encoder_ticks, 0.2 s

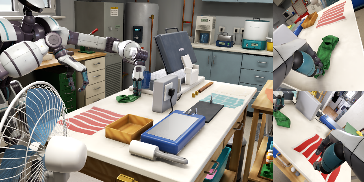R joints 83 53 -43 127 54 -90 44, 660 -189 1010, 0 0 -100, 97 23 0, 23, tips 22 36 153, 30 79 154, 6 79 154. L joints 101 54 -76 94 95 -54 -26, 787 217 903, 3 -3 -100, -51 86 -4, 0, tips 20 -48 154, 30 -66 155, 6 -65 155. Torso joints 410. Base. Camera 1574 -1301 1417, -44 85 -28, 88 47 4
2990,2648,1561,3490,2668,1027,2544,23,22,36,153,30,79,154,6,79,154,3201,2665,1188,3118,3131,1432,1753,0,20,-48,154,30,-66,155,6,-65,155,410,0,0,2048

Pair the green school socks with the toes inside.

2990,2648,1560,3489,2668,1027,2543,22,22,36,153,30,80,154,6,79,154,3201,2664,1188,3118,3130,1431,1755,0,25,-83,140,29,-44,145,7,-54,149,410,0,0,2048
